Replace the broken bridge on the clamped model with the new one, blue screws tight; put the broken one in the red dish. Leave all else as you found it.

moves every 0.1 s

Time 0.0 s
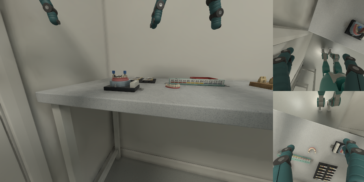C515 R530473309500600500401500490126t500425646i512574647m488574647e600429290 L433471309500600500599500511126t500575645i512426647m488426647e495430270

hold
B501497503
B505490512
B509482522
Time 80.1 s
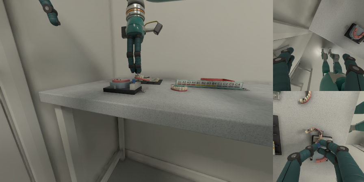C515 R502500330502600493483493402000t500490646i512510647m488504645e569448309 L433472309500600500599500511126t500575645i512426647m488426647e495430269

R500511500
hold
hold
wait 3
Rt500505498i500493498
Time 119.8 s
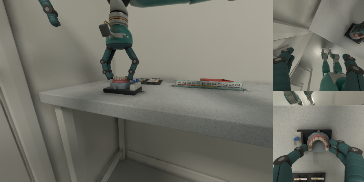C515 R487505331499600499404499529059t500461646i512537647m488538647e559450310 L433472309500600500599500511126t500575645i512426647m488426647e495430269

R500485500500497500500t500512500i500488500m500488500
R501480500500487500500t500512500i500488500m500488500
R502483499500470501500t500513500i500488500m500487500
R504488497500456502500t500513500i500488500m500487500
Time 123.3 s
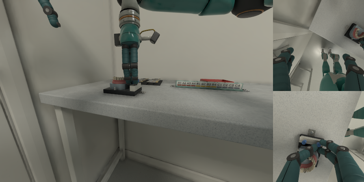C515 R498508321505600494495494400000t500490645i512510647m488505645e568459311 L433473309500600500599500511126t500575645i512426647m488426647e495430269

hold
hold
R500491500
R500482500
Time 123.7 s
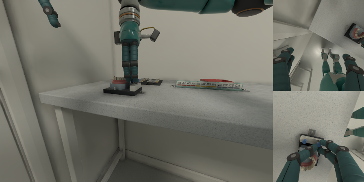C515 R498505321504600494495494400000t500490645i512510647m488504645e568458311 L433473309500600500599500511126t500575645i512426647m488426647e495430269

R500476500e499485498
R499475501500496500500e496484498
R494481504500482500500e490489499
R487490506500467500500e481491500
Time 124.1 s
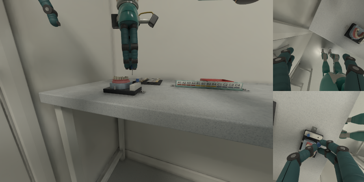C515 R496496323505600494513494401000t500490645i512510647m488504645e566452310 L433472309500600500599500511126t500575645i512426647m488426647e495430269

R478498511500456500500e473492500
R472500515500451500500e467496499
R473501516500450500500e468500499
R477502514500454500500
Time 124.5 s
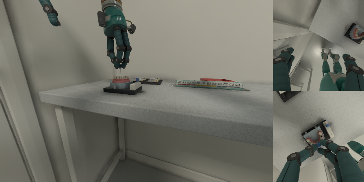C515 R486495329508600498575492434000t500490645i512510647m488504645e553449310 L433472309500600500599500511126t500575645i512426647m488426647e495430269

R484503510501469501500
R490504506501485501500
R495503503500494500500
hold
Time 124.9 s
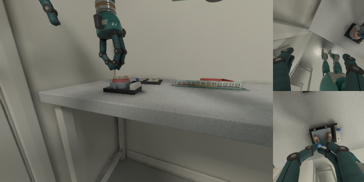C515 R482496331508600500588493452000t500490645i512510647m488504645e547451310 L433472309500600500599500511126t500575645i512426647m488426647e495430269

hold
hold
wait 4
R499501501
R499502501t500503499i500493497
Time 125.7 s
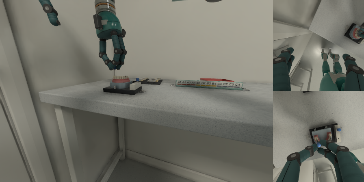C515 R481497332508600500588493452000t500490645i512510647m488504645e546451310 L433472309500600500599500511126t500575645i512426647m488426647e495430269

R499504500
R500505500
R500505500
R500505500
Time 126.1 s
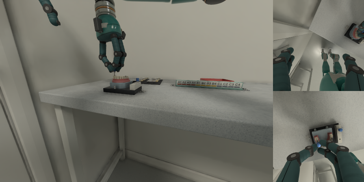C515 R481499332508600500588493452000t500490645i512510647m488504645e546452310 L433472309500600500599500511126t500575645i512426647m488426647e495430269

R500505500
R500505500
R500505500
R500504500
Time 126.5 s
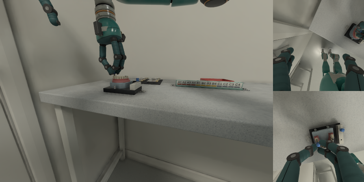C515 R481501332508600500588493452000t500489646i512509646m488504645e547453310 L433472309500600500599500511126t500575645i512426647m488426647e495430269

R500499500
hold
hold
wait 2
Rt500506498i500495498
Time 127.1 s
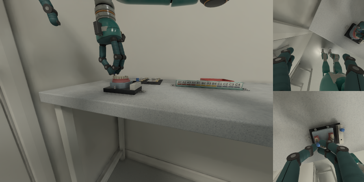C515 R481501332508600500588493452001t500489646i512509646m488504645e546453310 L433472309500600500599500511126t500575645i512426647m488426647e495430269

R501499500500506500500
R500499501500527500500
R500499503500548500500
R500499503500557500500e499498500
